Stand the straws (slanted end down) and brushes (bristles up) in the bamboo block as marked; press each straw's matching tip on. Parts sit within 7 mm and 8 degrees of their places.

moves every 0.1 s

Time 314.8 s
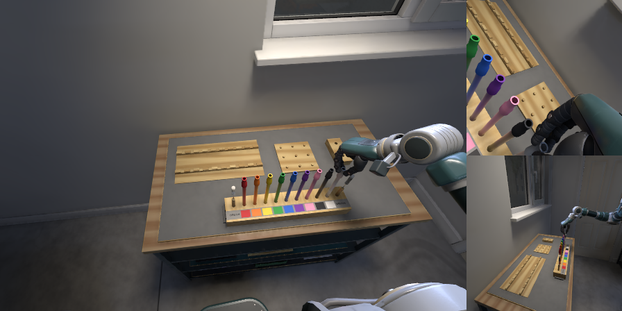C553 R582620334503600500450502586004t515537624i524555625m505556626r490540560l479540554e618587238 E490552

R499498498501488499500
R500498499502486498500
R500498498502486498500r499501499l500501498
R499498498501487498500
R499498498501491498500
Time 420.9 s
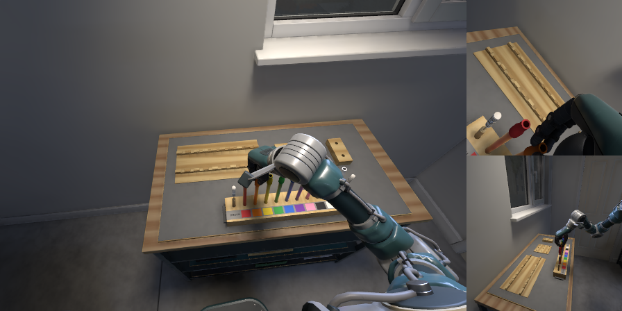C553 R519620327500600499459501591004t515536624i524555626m507556625r490542556l478542551e591611268 E490552

Rt500503499i499498499m500498499
R498501499t500499500i500501500m500501500
Rt500499500i500501500m500502500
R499500500t500498500i500502500m500503500
R499500500t500498500i500502500m500503500
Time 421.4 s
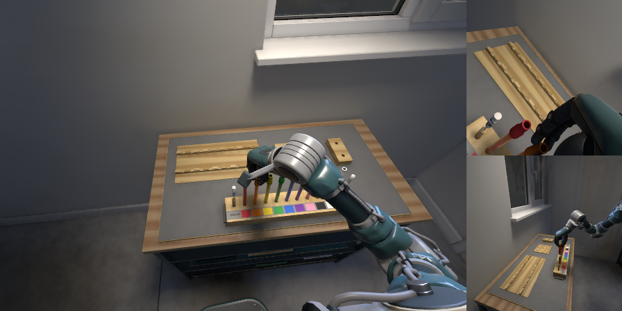C553 R518620327500600498459501591009t514533624i524557626m506558625r490543556l478542551e591611268 E490552

Rt500496500i500506500m500505500r500499502l500499501
Ri500506500
Rt501499500r500498506l501498505
Rl501499504
R499498499
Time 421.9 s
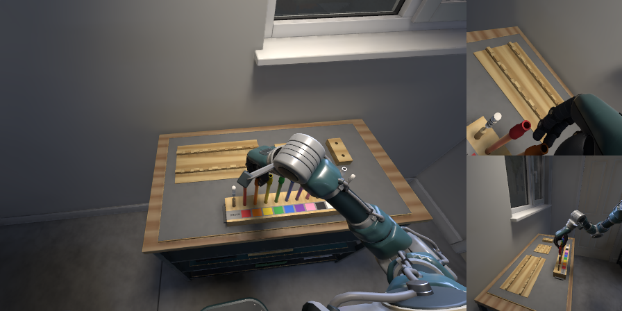C553 R518620327500600499459501591017t515531624i524563626m506562625r490540562l479540556e591612268 E490552

R499491499501500501500r500500502l500499503
R499484499502500502500i500499499r500500502
R499482499503500502500r500500502
R499484499r500500502l500500502
R499491498501500501500r500500502
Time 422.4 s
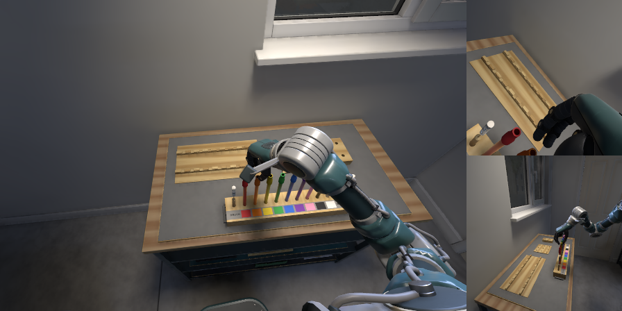C553 R518613327497600502459497591016t515531624i524562625m506562625r490540565l478539559e591610271 E490552

R499497499
hold
hold
R506496504500498500500t500497500i500504500m500504500
R514491510500496500500t500491500i500509500m500509500
R522487516500495500500t500486500i500514500m500514500
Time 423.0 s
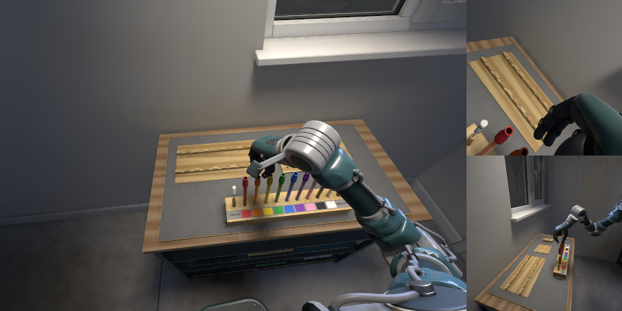C553 R521611330497600502456497590023t515528624i524566625m506566625r490540566l478539560e594608271 E490552

R526484520500494500500
R528483521500493500500
R528483521500493500500
R529483521501493500500
R528482521501493500500e509486503
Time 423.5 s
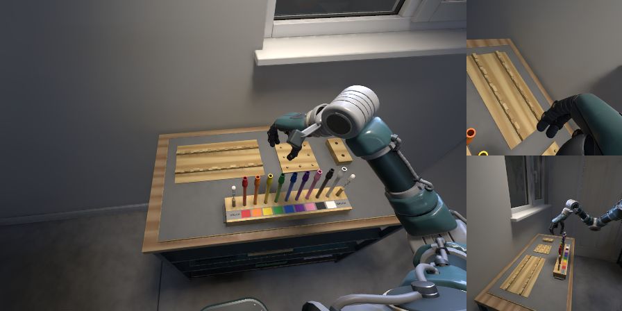C553 R537603341497600502445497584045t515517624i524577625m506577625r490540566l478539560e602599272 E490552

R526484520500493500500
R523486518500494499500
R518489513500495499500
R512492508500497500500
R506496503
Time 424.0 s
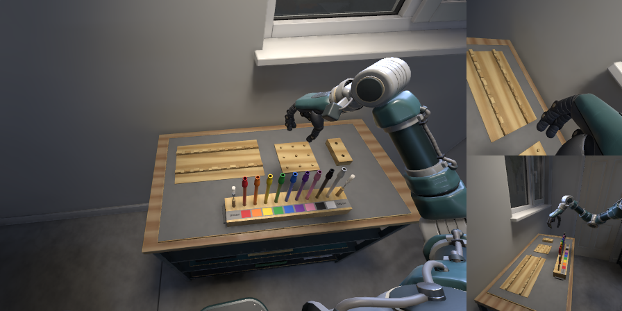C553 R548596350497600502437497578045t515517624i524577625m506577625r490540566l478539560e604593275 E490552

R501498500
hold
R498499499
hold
hold
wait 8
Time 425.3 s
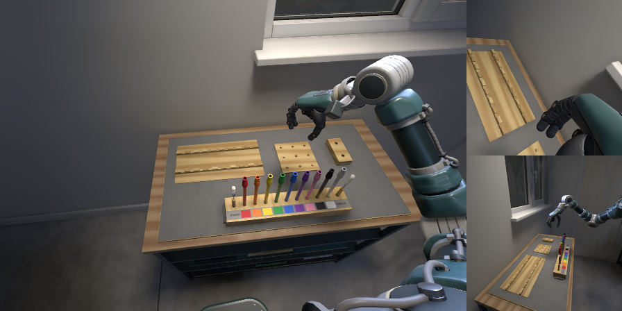C553 R548596350497600502437497578045t515517624i524577625m506577625r490540566l478539560e604593275 E490552

R493504492t500503500i500498500m500498500
R486510485500502499500t500509500i500493500m500492500
R479516478499504499500t500512500i500489500m500489500
R474520472499506499500t500507500i500493500m500492500
R471522468499506499500t500504499i499499500m500499499
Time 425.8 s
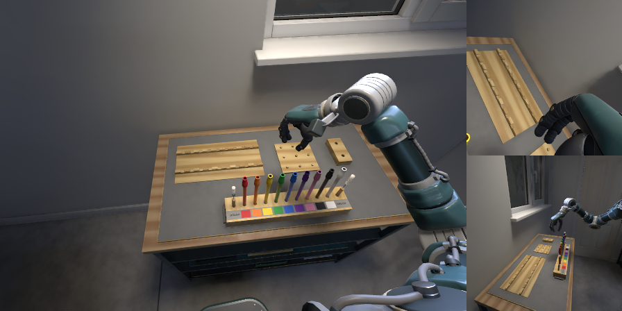C553 R541602342498600501441498581025t515527624i524567625m506567625r490540566l478539560e604597271 E490552

R471523468499506499500t499500500i499500500m500499500
R473522471499506499500t500499500e490518490
R477521475499505499500t500504499i500497500m500497500r500500499l501501499e489517491
R484520483499503499500t500501500i500499500m500499500r500500501l501500500
R491519490i500501500
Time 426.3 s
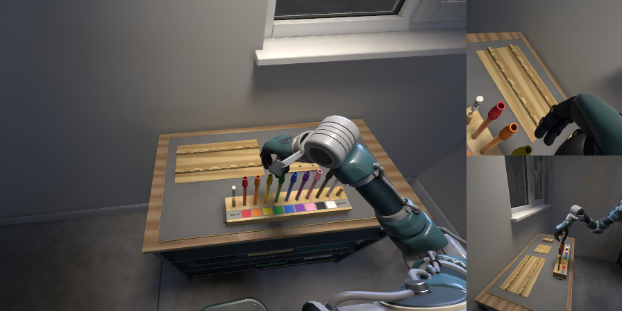C553 R529613329499600499449500586022t515529624i523566625m506566625r490540565l479539559e600605266 E490552

R496517495t500503500i500499500m500498500r500500499l500500499
R499513498t500500501i500499500m500499500r499500500l500501500
R500507499t500501500i501500500r499500500l500501500
R499502499t500505499i500498500m500497500r500500499l500500499
Rt500501500i500501500m500501500r501500500l500499500
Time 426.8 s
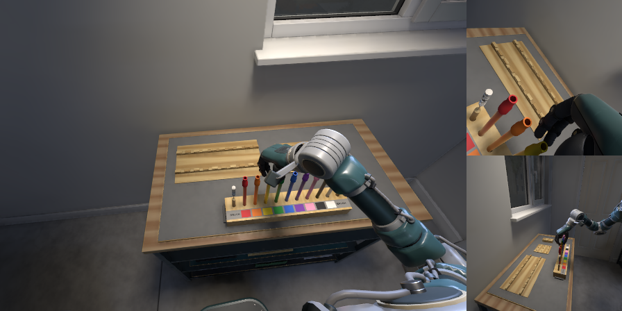C553 R528620328500600499449501586019t515531624i524566625m506564625r490540566l479540559e600607262 E490552

Rt500504499i500499500m500499500
Rt500497500i500499500m500501500r500500501
Rt500497500
Rt500502501i500496501m500496501
R499500499t500503501
Ri500495500m500495500
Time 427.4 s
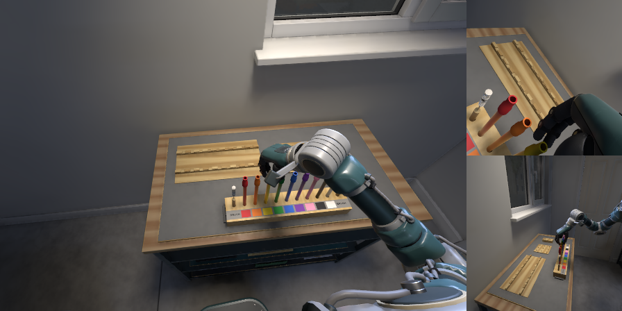C553 R528620328500600499449501586014t515533624i524562626m506561626r490540566l479539559e600607262 E490552

Rt500505500i500493500m500494500
Rt500505500i500493500m500494500
Rt500505500i500494500m500494500
Rt500503499i499497499m500498499
Rt501508497i499496498m500497498r500500499l500501499
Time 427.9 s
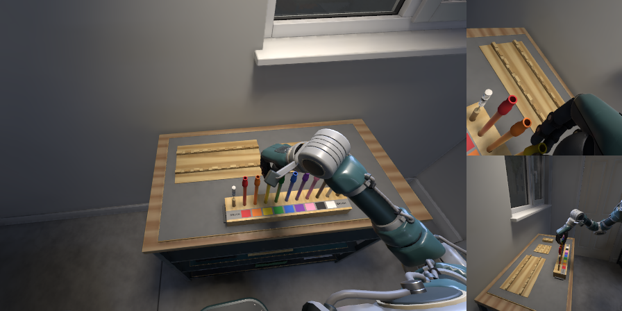C553 R528620328500600499449501586006t515535625i524556626m506555626r490540566l479539559e600607262 E490552

Rt501513495i499495497m499496497r500500497l501500497
Rt501514495i499494497m499495497l501501497
Ri498493498m499494497r500500497
Rr500500497l501501498
Ri498492497l500500498
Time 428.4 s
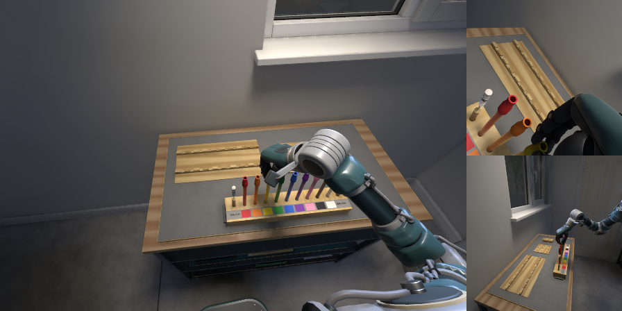C553 R528620328500600499449501586004t515537624i524557626m505555625r490540562l479540556e600607262 E490552

Rr500500497l500500498
hold
Rr500501497l500501498
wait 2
R499499498r500501498l500501498
hold
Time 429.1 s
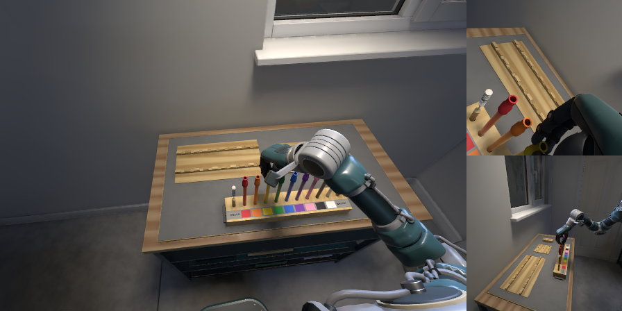C553 R528620328500600499449501586003t515537624i524556626m505555625r490541557l478541551e600607262 E490552

R499500498
R499500498r499502499
hold
hold
R499500499t501509497i499494498m500496498
Rt500503499i500498499m500499499
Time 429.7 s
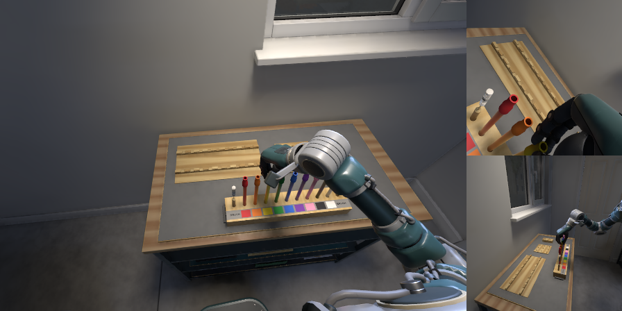C553 R528620328500600499449501586004t515537624i524556626m505555625r490543556l478542551e600607262 E490552

Rt500499500i500501500m500501500r500499500
R498500499t500499500i500502500m500502500
R498500500t500498500i499502500m500502500
Rt500498500i500502500m500503500
Rt500496500i500504500m500504500
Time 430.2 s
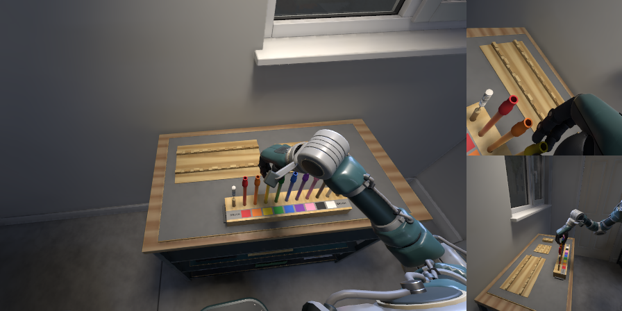C553 R528620328500600499449501586010t515534624i524560626m505558625r490542556l478542551e599607262 E490552

R499500499m500504500r500500501l500499501
Rt500498500m500503500r500500504
Rm501502500r500499504l500499504
Ri499500500r500499507
R499499499r500499505l501499506
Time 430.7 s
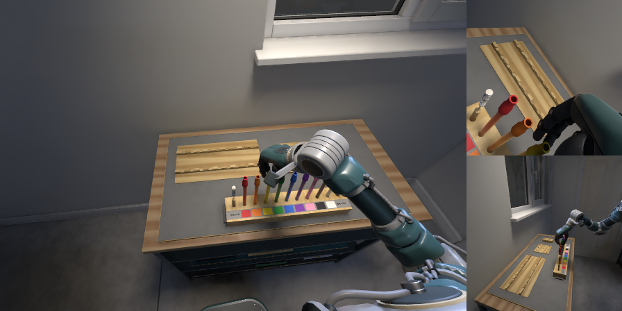C553 R528620328500600499449501586016t515531624i524563626m506562625r490541562l478540555e599607262 E490552

R500498499499500500500r500500503l501500503
R500497500r500500502l500500503
Rr500500502l500500502
hold
hold
Rt500505500i500494500m500496500l501499501
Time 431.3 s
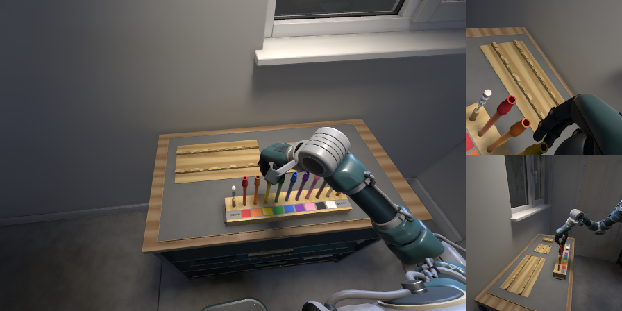C553 R528620328500600498449502586016t515531624i523562626m506562625r490541566l478540559e599607263 E490552

hold
R499500498i500494500m500495500
Rt500504500i500494499m500495500
Rt500501500i500498499m499500500
Rt501505498i500498499m500499499l500500499
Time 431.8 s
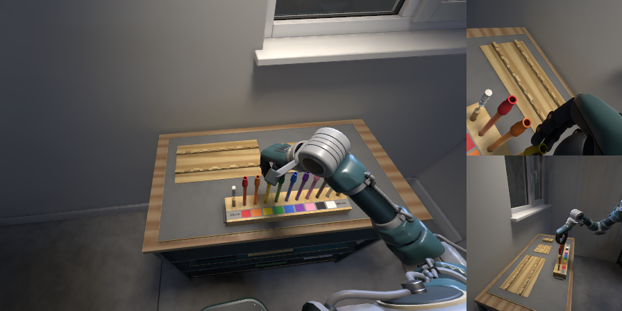C553 R528620328500600498449502586007t515535625i524556626m506557626r490541566l479539560e599607263 E490552

Rt501511496i499496498m500498498r500500497l500500498
Rt501513496i499494498m500495498l501500497
Rr500500497
Ri498494498r500500497l501501497
Rt502510497m500494498
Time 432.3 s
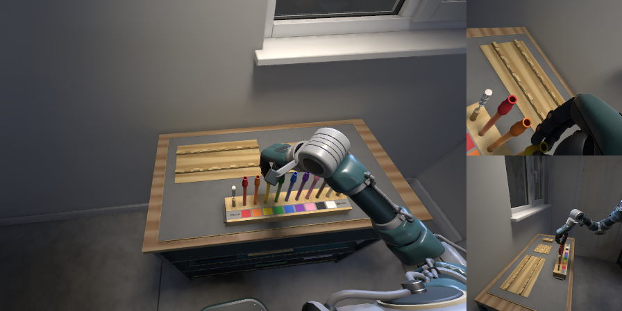C553 R528620328500600498449502586004t515537624i524556625m506558625r490541562l479539556e599607263 E490552

Rr500500497l500500498
Rm500494497r500500497l500500498
hold
Rr500501497l500501498
hold
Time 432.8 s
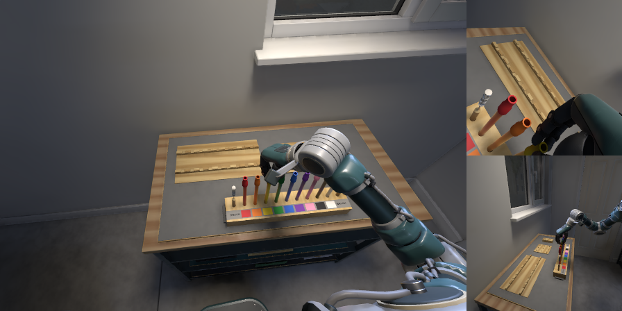C553 R528620328500600498449502586005t515537624i524556625m506557625r490541558l479540553e599607263 E490552

hold
R498499498502500498500r500501499l500501499
R498498497504500496500
R498497496504500496500
R498498496503500497500t501511496r499501499l500501499
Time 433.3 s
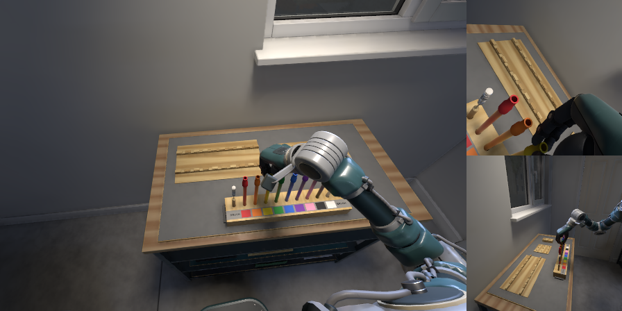C553 R528619327504600502449500586005t515537624i523556625m507557625r490542556l478541551e599607263 E490552

R499501498502500498500
R499503499
hold
hold
R499501499t501508497i499495498m499496498
R499502499t500503499i500498499m500499499
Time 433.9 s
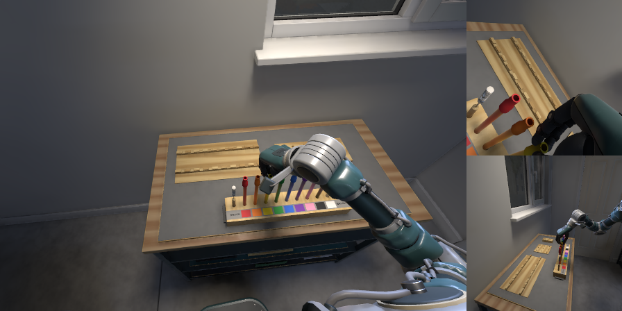C553 R528620328505600504449500586005t515537624i523556625m506557625r490543556l478542551e599607263 E490552

Rt500499500i500501500m500501500
R498501499t500499500i500502500m501502500
Rt500498500i500502500m500502500
Rt500498500i500503500m500503500
R499500499t500497500i500504500m500504500
